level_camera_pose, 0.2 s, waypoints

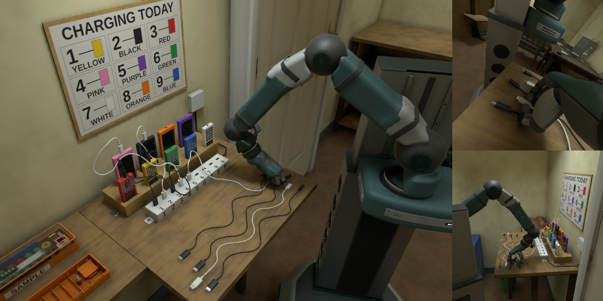R 163 755 859, 19 96 20, 72 0 -70, 1, tips 18 34 105, 19 57 106, 7 43 73. Base. Camera 749, 0 59 81, 100 0 0
R541689465519596520572500430001t500500500i500500500m500500500 B500500500

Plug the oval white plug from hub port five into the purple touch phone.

R541689465519596520572500431000t502518490i504483490m500500498
